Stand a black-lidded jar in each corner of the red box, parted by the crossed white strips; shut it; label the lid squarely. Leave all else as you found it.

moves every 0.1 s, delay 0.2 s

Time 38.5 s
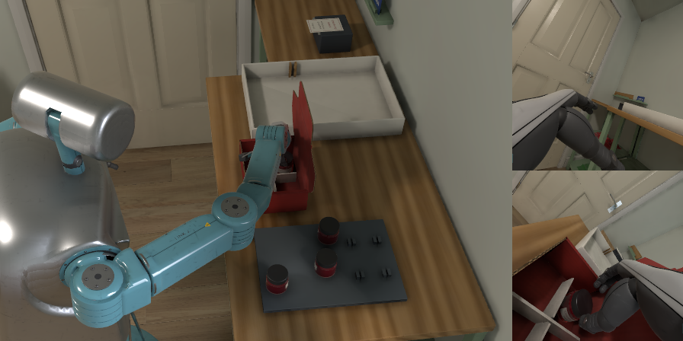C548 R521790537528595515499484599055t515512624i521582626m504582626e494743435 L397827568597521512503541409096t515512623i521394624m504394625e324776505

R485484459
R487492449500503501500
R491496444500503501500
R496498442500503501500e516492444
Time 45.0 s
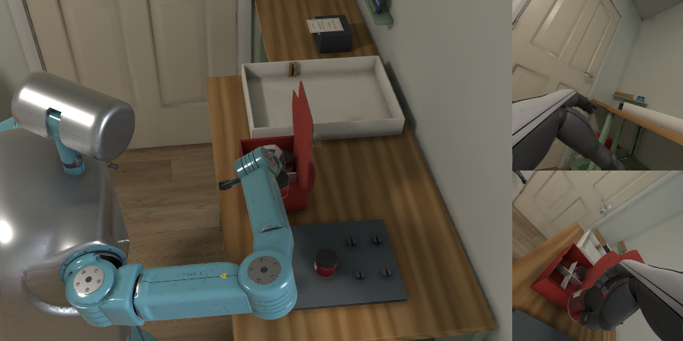C548 R512771493529595512506485599046t515515624i521575625m504576625e509725392 L397827568597521513503541409096t515512623i521394624m504394625e324776505

R482512551
R485513551501497500500e489508549
R490514552501497500500e485508549
R495513549501497499500
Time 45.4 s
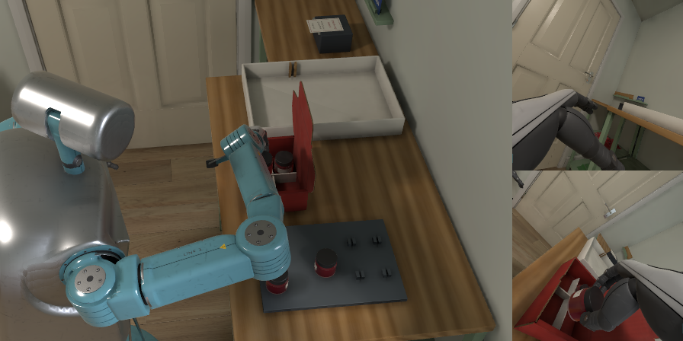C548 R504776514528595513503486599046t515515624i521575625m504576625e506729413 L397827568597521513503541409096t515512623i521394624m504394625e324776505

R498512544e482519541
R500510535500498500500e483522533
R502508524
R503504513
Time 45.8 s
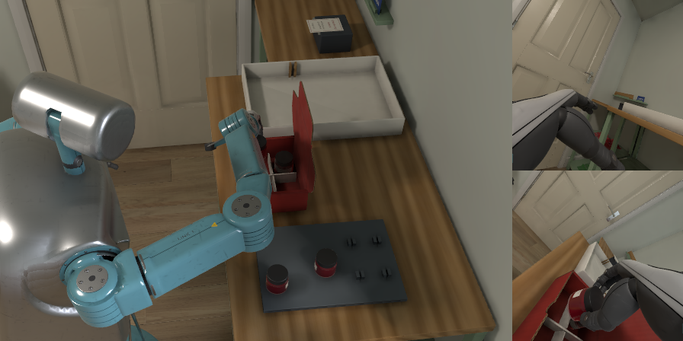C548 R502782534527595514499486599046t515515624i521575625m504576625e498735430 L397827568597521513503541409096t515512623i521394624m504394625e324776505

hold
hold
hold
hold
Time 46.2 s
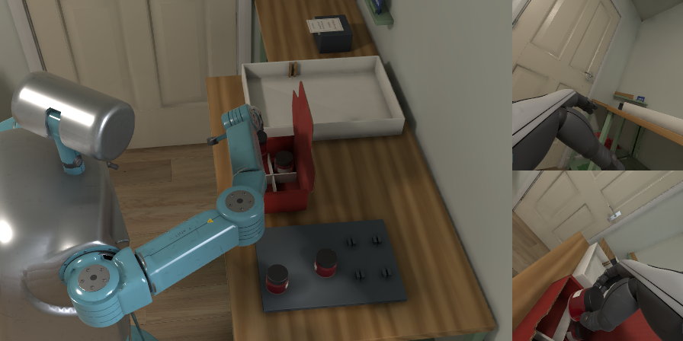C548 R503782536527595514499486599046t515515624i521575625m504576625e496737433 L397827568597521513503541409096t515512623i521394624m504394625e324776505

hold
R501500500
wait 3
R500503500
R500509499
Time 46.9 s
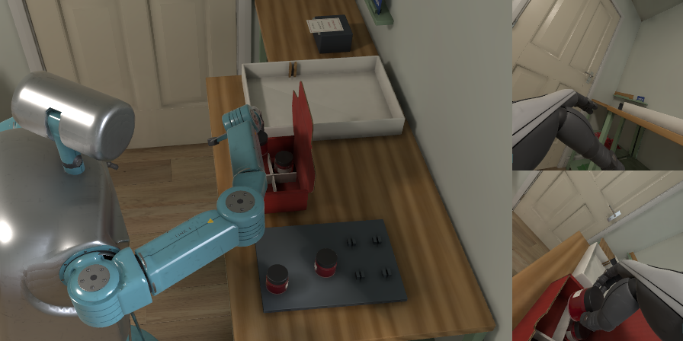C548 R503782536527595514499485599046t515515624i521575625m504576625e496737433 L397827568597521512503541409096t515512623i521394624m504394625e324776505

R500519499
R500527499
R499533499e499527499
R500534500
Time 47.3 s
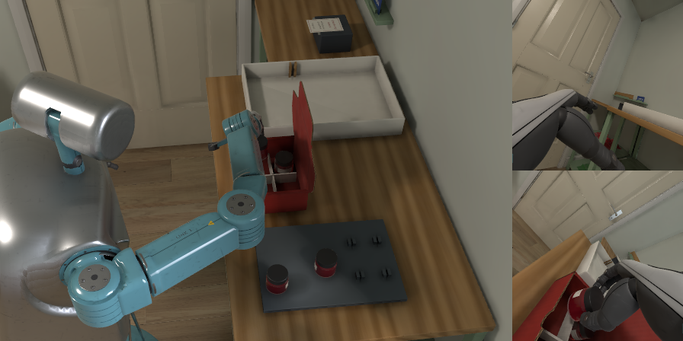C548 R503791535527595514499485599046t515515624i521575625m504576625e496741433 L397827568597521512503541409096t515512623i521394624m504394625e324776505

R500530500
R500523500
R499515500
R500508500
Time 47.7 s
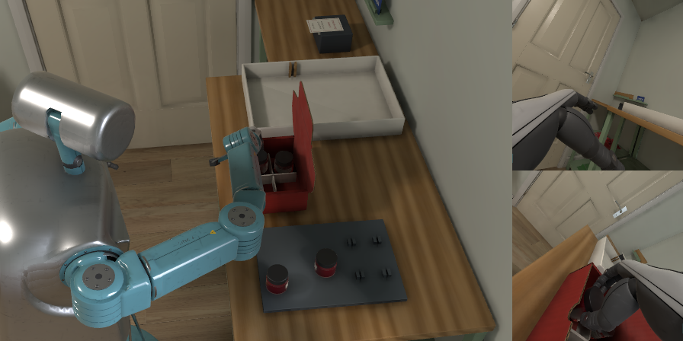C548 R503803535527595514499485599046t515515624i521575625m504576625e495750433 L397827568597521513503541409096t515512623i521394624m504394625e324776505

Rt499517498i500490499m500493499e499506499
hold
hold
hold
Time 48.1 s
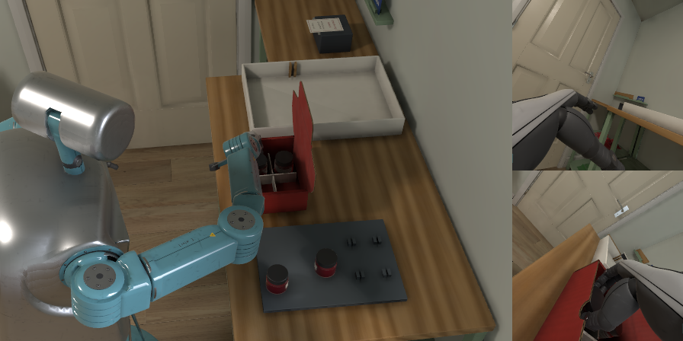C548 R503804535527595514499485599046t514515624i522575626m504576626e495753433 L397827568597521513503541409096t515512623i521394624m504394625e324776505

R500501500t501513498i500493499m500495499
Rt500504500i500498500m500498500
Rt500499500i500501500m500501500
Rt500499500i500501500m500501500
Rt500499500i500502500m500502500
Rt500498500i500502500m500502500
Rt500496500i500504500m500504500
Rt500497500i500503500
Rt500499500
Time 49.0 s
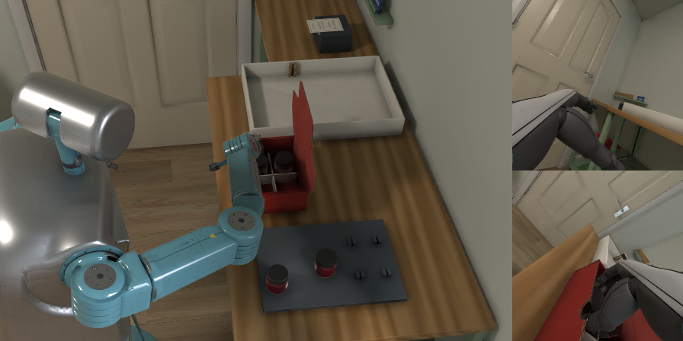C548 R503804535527595514499485599052t514512625i522578626m504579626e495753433 L397827568597521513503541409096t515512623i521394624m504394625e324776505

hold
R500499500m500502500
R500495500
R500490500m500503500
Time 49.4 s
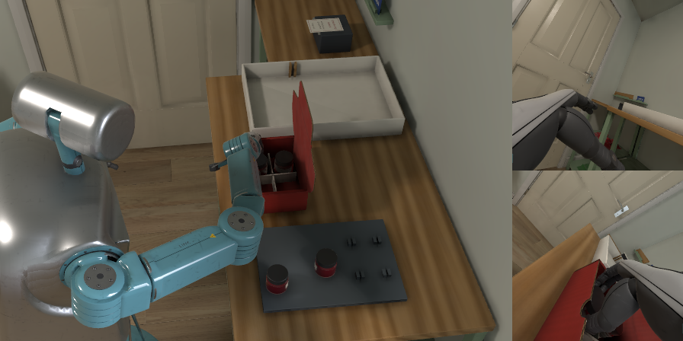C548 R503804535527595514499485599056t514510625i522581626m504581626e495753433 L397827568597521513503541409096t515512623i521394624m504394625e324776505

R500479500
R501469499m500501500
R501462494t501501500i499501500m500499500
R502463487499501500500
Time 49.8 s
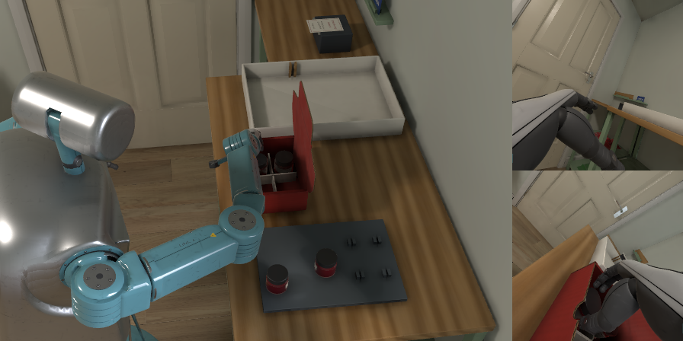C548 R503798535527595514499485599057t514510625i522581626m504583626e496749432 L397827568597521513503541409096t515512623i521394624m504394625e324776505

R503472475498502500500t501502500e515480478
R505484464498503500500e518485469
R506495453497504501500
R507501447496504501500
